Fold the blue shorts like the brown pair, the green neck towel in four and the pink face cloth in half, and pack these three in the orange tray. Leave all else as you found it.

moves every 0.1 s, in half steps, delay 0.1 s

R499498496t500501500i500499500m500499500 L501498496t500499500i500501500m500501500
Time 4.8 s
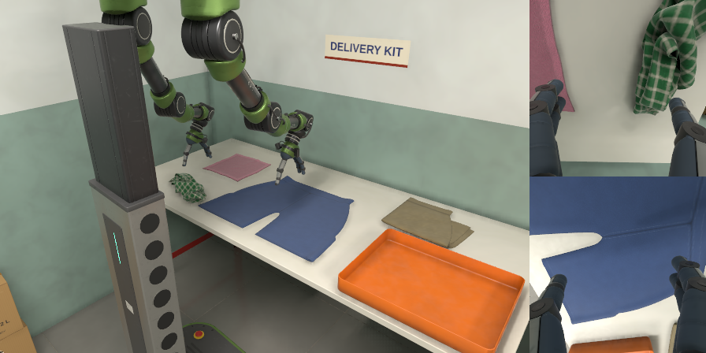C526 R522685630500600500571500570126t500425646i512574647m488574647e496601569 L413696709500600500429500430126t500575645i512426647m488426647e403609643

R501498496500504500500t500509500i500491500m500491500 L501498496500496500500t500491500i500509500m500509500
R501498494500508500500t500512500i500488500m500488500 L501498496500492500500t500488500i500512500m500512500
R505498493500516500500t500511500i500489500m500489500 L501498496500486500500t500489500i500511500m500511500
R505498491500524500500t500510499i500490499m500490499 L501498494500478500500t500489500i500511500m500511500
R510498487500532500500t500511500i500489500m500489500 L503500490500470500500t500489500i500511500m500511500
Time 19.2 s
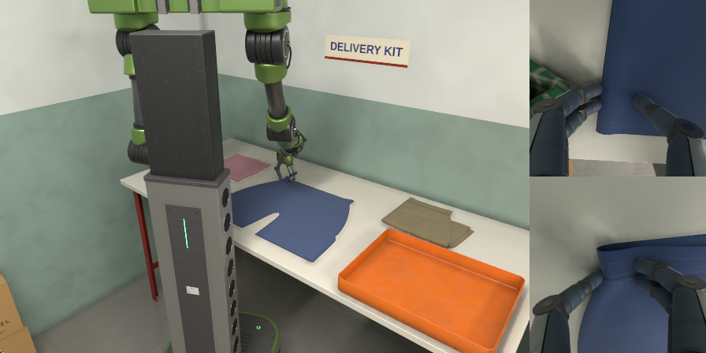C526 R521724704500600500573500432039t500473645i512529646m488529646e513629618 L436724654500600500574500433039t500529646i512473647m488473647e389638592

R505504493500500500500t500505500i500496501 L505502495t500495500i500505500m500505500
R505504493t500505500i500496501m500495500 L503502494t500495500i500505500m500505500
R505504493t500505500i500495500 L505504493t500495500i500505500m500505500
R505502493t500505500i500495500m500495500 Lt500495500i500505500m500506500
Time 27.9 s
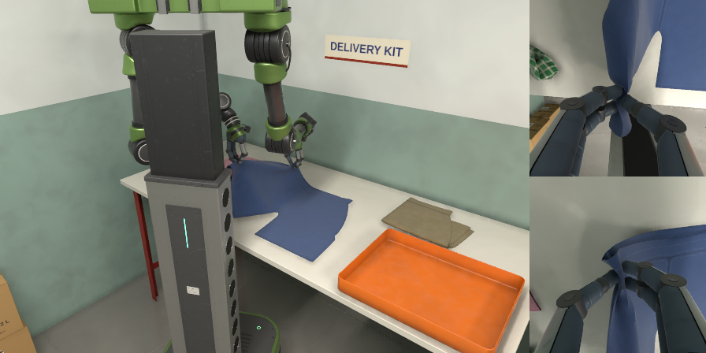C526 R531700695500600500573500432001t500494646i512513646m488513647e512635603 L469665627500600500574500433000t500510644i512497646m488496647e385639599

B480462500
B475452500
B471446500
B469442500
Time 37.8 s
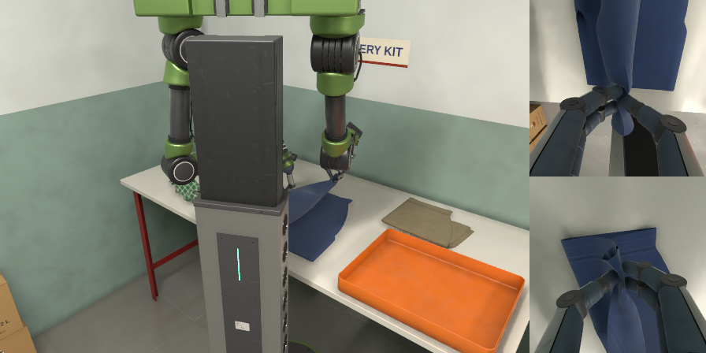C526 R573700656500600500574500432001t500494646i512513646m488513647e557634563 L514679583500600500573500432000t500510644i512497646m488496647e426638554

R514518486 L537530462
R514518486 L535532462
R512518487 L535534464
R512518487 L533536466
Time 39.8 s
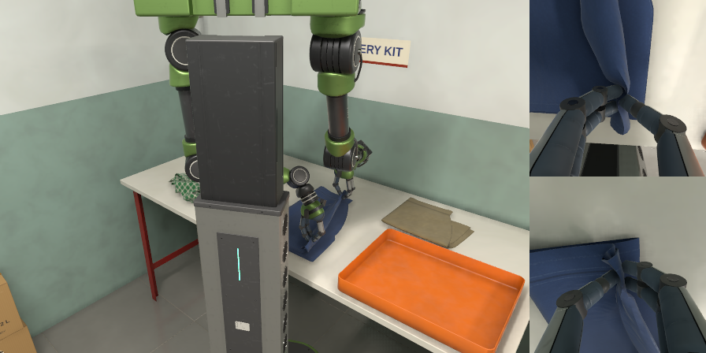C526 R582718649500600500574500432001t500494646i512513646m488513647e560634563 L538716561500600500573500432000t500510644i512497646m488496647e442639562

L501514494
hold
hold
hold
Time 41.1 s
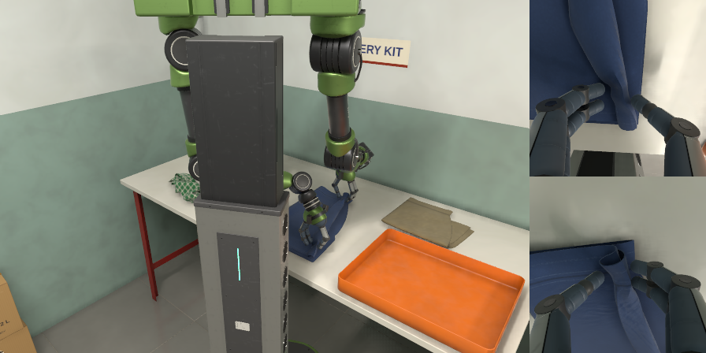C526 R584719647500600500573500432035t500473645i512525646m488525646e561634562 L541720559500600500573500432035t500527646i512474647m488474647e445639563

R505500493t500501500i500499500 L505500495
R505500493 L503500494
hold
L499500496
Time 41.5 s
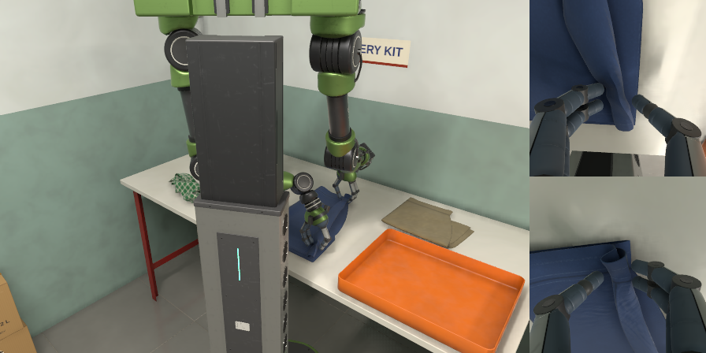C526 R585720646500600500574500432035t500473645i512525646m488525646e561634562 L542720558500600500573500432035t500527645i512475647m488475646e446639563

hold
L498500498
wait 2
R498500498t500491500i500510500m500509500 L500500498t500508500i500491500m500491500
R501502496t500489500i500511500m500511500 L501502496t500511500i500489500m500489500
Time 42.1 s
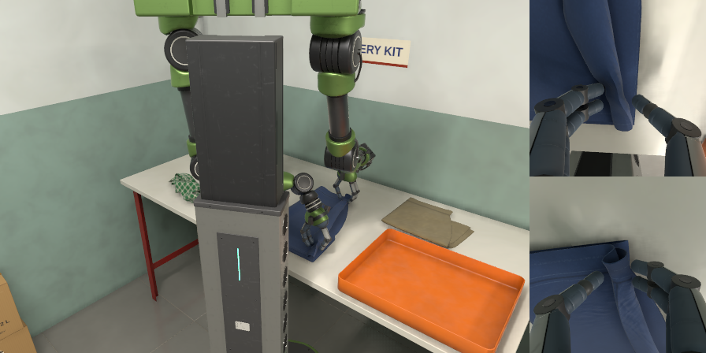C526 R585720646500600500573500432035t500473645i512525646m488525646e561634562 L542720558500600500573500432035t500527645i512475647m488475646e446639563

R503506494t500491500m500509500 L503506494t500509500
R505508493i500505500 L505508493
R507506491 L507508491
R509504489 L510506487
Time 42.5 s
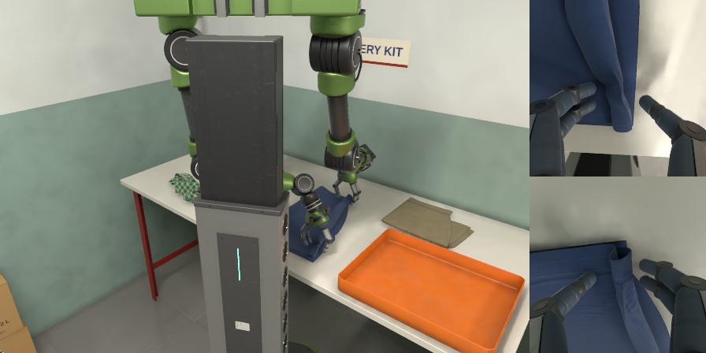C526 R586721645500600500573500432054t500464645i512535646m488535646e561634562 L542721557500600500573500432055t500536645i512465647m488465646e447639563

R512502485 L512502485
R512500483 L514500486
R514498484 L514498486
R514498486 L514498486
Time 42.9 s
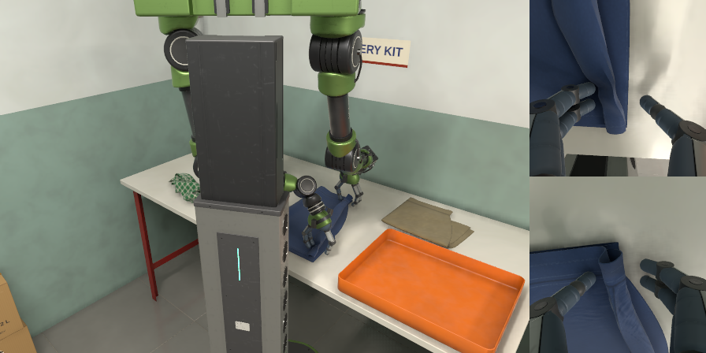C526 R588722643500600500573500432055t500463645i512536646m488536646e562634561 L545722555500600500573500432056t500537645i512464647m488464646e450639563

R514498486 L514500484
R514498486 L514500484
R514498484 L512500483
R514498484 L512498483
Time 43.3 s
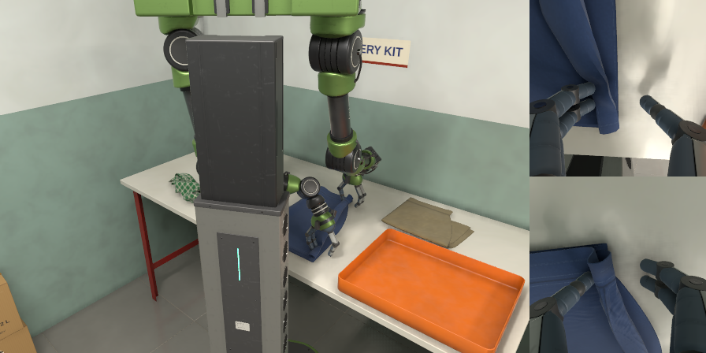C526 R590722641500600500574500432055t500463645i512536646m488536646e562634560 L547722553500600500573500432056t500537645i512464647m488464646e453638562

R512498483 L512498485
R512498485 L514498486
R512498485 L514498486
R514498486 L514500484
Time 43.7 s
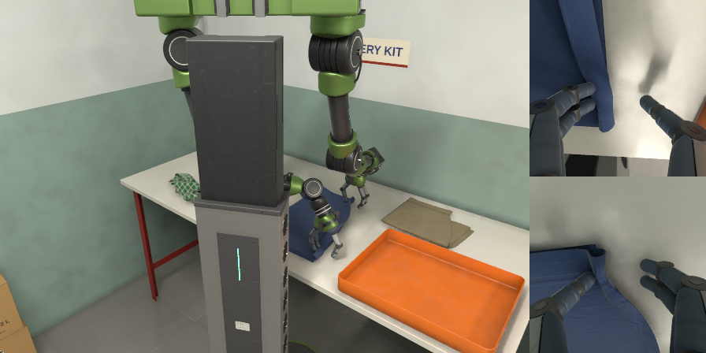C526 R593722639500600500574500432056t500463645i512536646m488536646e562635559 L550722551500600500573500432056t500537645i512464647m488464646e455638562

R512498485 L512500485
R510498487 L510500487
R507498489 L507498491i500501500
R505498493 L505498493
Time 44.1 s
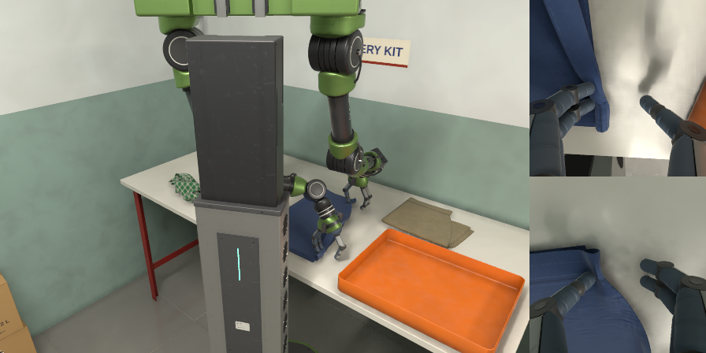C526 R595722636500600500573500432056t500463645i512536646m488536646e563635558 L552722548500600500573500432056t500537645i512463647m488464646e458638562

hold
R500498498
Li500501500
Lm500501500
Li500501500
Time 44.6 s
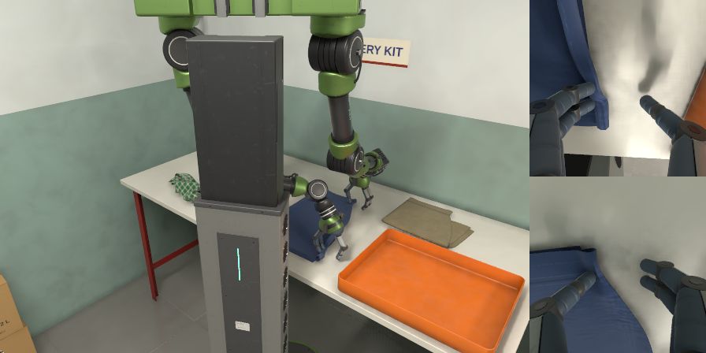C526 R596722636500600500573500432056t500463645i512536646m488536646e563635557 L553722548500600500573500432056t500537645i512464647m488464646e459637561

hold
hold
hold
L496500499
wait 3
R498496498 L498500498
R498494498 L501502496m500501501
R500490498 L503502494
R500486498 L505504491
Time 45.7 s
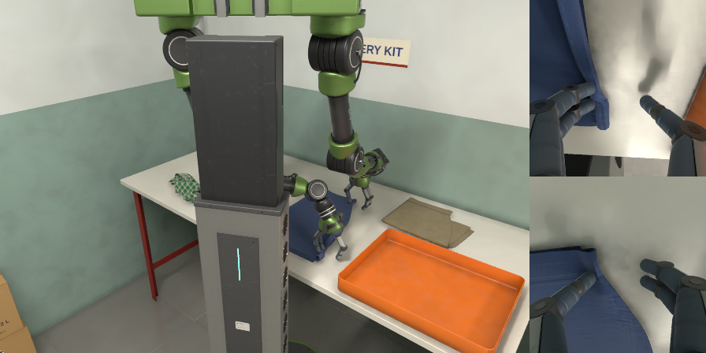C526 R596721636500600500574500432056t500463645i512536646m488536646e563635557 L553722548500600500573500432056t500537645i512464647m488464647e458637561

R502482498 L507502489
R502478498 L510502487
R502476500 L512500487m500502499
R502476502 L510500487
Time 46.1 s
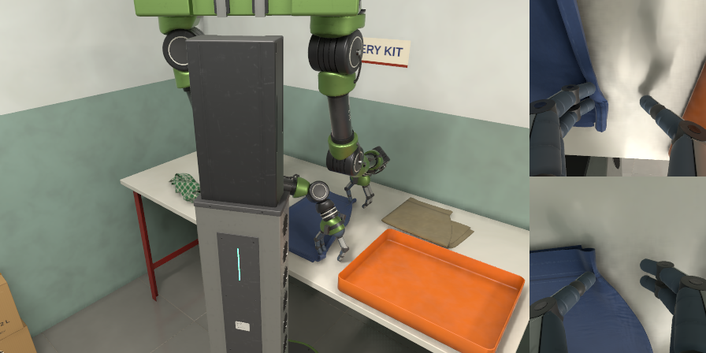C526 R597719636500600500574500432056t500463645i512536646m488536646e563635557 L554722546500600500573500432056t500537645i512464647m488463647e460637561

R502478502 L510500487
R500482502 L509500489
R500486500 L507500491
R500488500 L505500493m500502500
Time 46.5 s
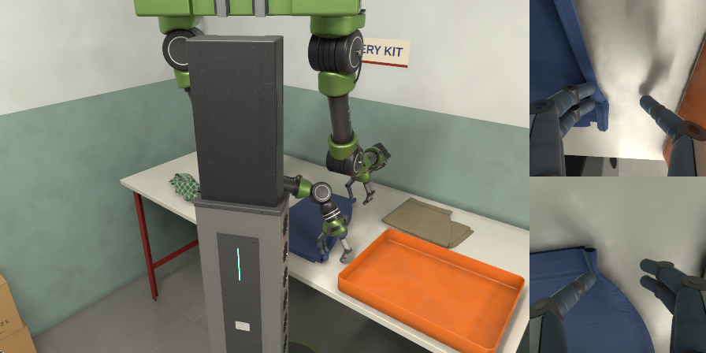C526 R598715636500600500574500432056t500463645i512536646m488536646e562635556 L556722544500600500573500432056t500537645i512464647m488464647e463636561

hold
L501500496
hold
hold
Lm500503500
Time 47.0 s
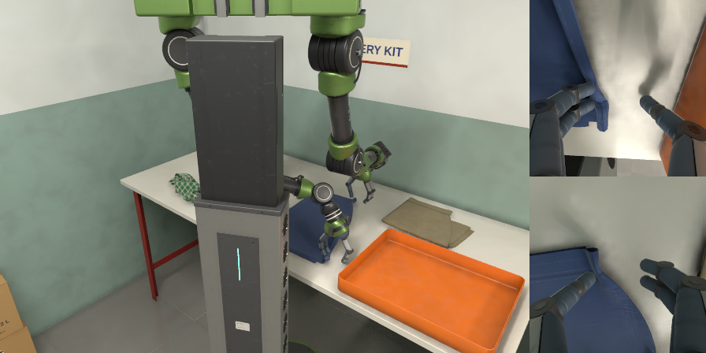C526 R598714636500600500573500432056t500463645i512536646m488536646e562635556 L557722544500600500573500432056t500537645i512464647m488464647e464636560

L498498498
R498492500 L498492498
R498484502 L496482498
R496472503 L496470499
R493464505 L494460503m500501500
R491458509 L491450507m500499500
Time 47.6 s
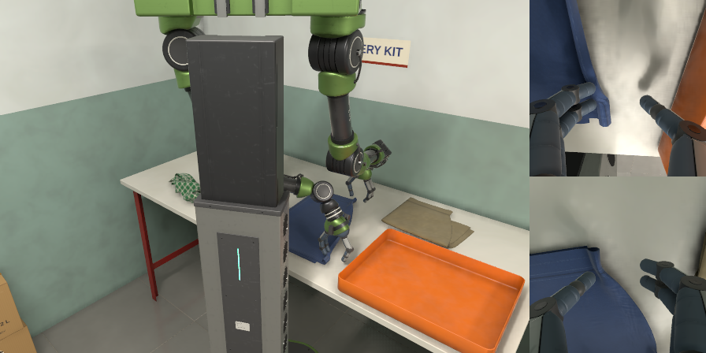C526 R598712637500600500573500432056t500463645i512536646m488536646e562635556 L557720543500600500573500432055t500537645i512464647m488466647e463637560

R490456513 L487448510m500498500
R488456517 L485460510
R490462517 L489476507
R493474511
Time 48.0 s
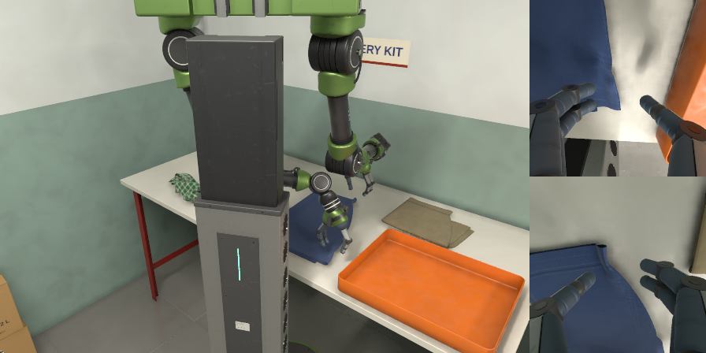C526 R597705639500600500574500432056t500463645i512536646m488536646e562635556 L556712545500600500573500432055t500537645i512464647m488465647e458637561

hold
hold
hold
hold
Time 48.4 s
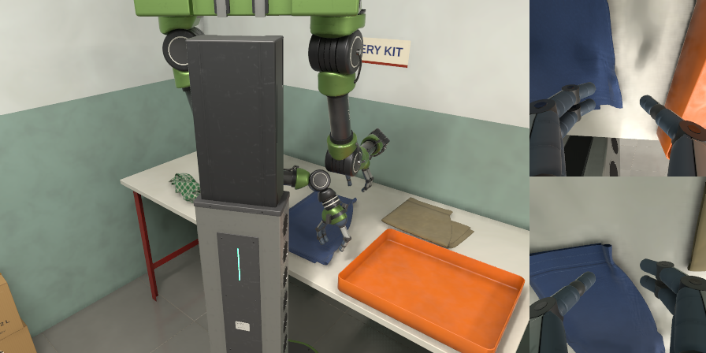C526 R596702640500600500573500432056t500463645i512536646m488536646e562635556 L555711545500600500573500432055t500537645i512464647m488464647e458638561

L491498507t500495500i500505500m500505500
L482500516500498500500
L470500530t500495500i500505500m500505500
L461502539500498500500
L449502552500498500500t500490497i500508498m500508498
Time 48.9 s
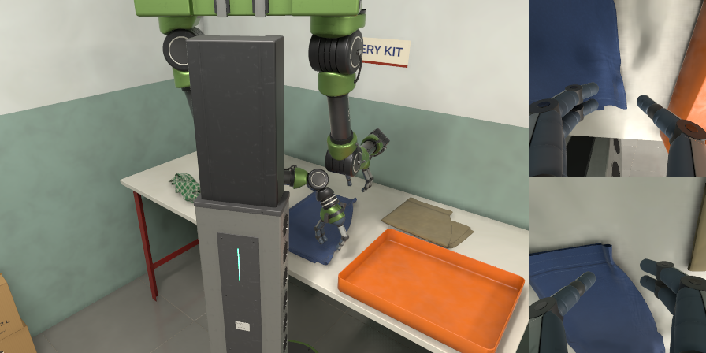C526 R596702640500600500573500432056t500463645i512536646m488536646e562635557 L553711548500600500574500433047t500532646i512469647m488469647e455638562

L442502559500496500500t500496499i500503499m500503499
L437502567t500500501i500500501m500500501
L435502566502496500500i500498501m500498501
L435502566502496500500t500503501
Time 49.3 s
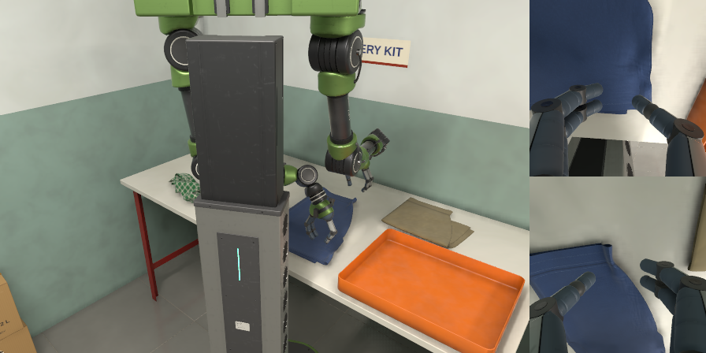C526 R596702640500600500573500432056t500463645i512536646m488536646e562635557 L544711558500600500575500434037t500527645i512473646m488473646e446639563

L435502566502496500500
L435504568500496500500
L435504568500496500500
L435504568500496500500
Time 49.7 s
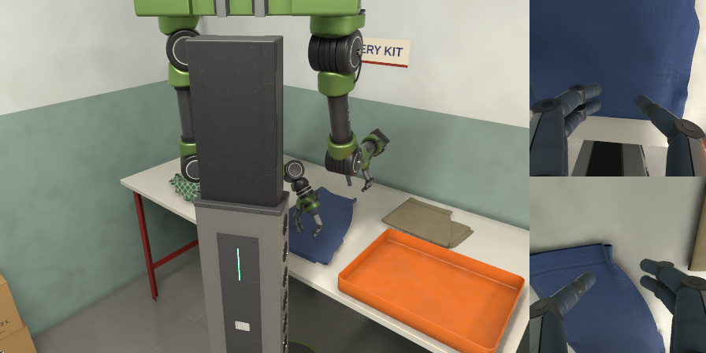C526 R596702640500600500573500432056t500463645i512536646m488536646e562635557 L533712569500600500577500436041t500530646i512472647m488471647e437639561

L435502566502496500500
L435502566502496500500
L435502564
L442502559500496500500
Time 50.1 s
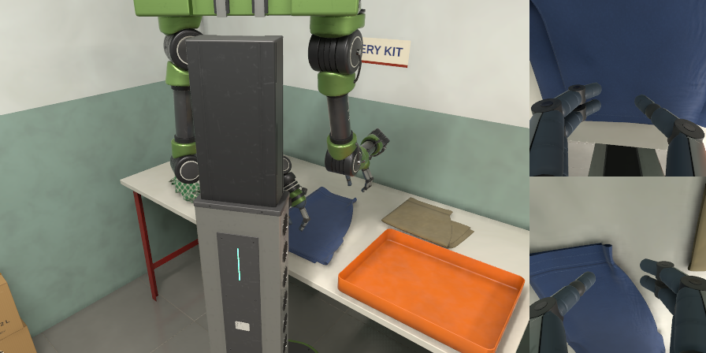C526 R596702640500600500573500432056t500463645i512536646m488536646e562635556 L522713581500600500578500438042t500530646i512472647m488471647e431639558

L449502552
L460502541
L470500530502498502500
L482500518
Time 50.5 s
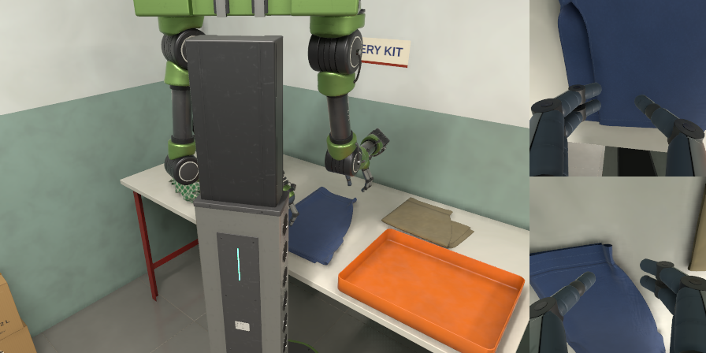C526 R596702640500600500573500432056t500463645i512536646m488536646e562635556 L514713590501600499579499439042t500530646i512472647m488471647e429638555

hold
hold
hold
hold
hold
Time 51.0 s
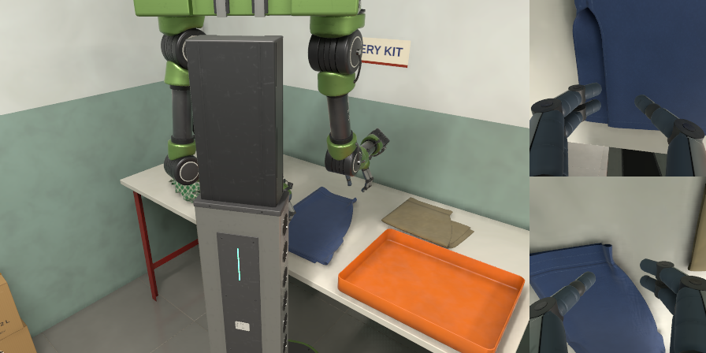C526 R596702640500600500573500432056t500463645i512536646m488536646e562635556 L511713593500600500580500439042t500530646i512472647m488471647e429638554

hold
L500500498
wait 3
L498502500
L498508502
L498514502502498502500
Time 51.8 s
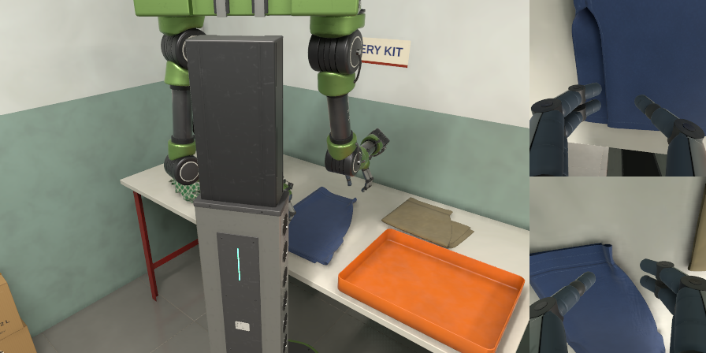C526 R596702640500600500573500432056t500463645i512536646m488536646e562635556 L511713593500600500580500439042t500530646i512472647m488471647e429638554

L498520504502496502500
L498526504503494504500
L497532506503494504500
L497532506
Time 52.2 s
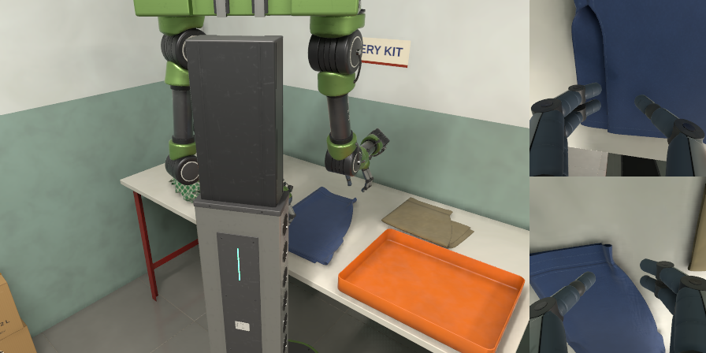C526 R596702640500600500573500432056t500463645i512536646m488536646e562635556 L511717594498600501581502441042t500530646i512472647m488471647e430639555

L498528504504496502500
L498520504
L498514502502496502500
L498508502
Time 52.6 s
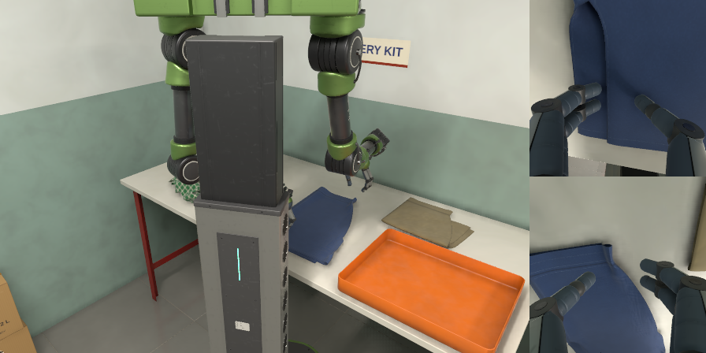C526 R596702640500600500573500432056t500463645i512536646m488536646e562635556 L511722595496600503582505443042t500530646i512472647m488471647e431639556

L498504500
hold
hold
L500500498t500496500i500504500m500504500
L502500496t500495500i500505500m500505500
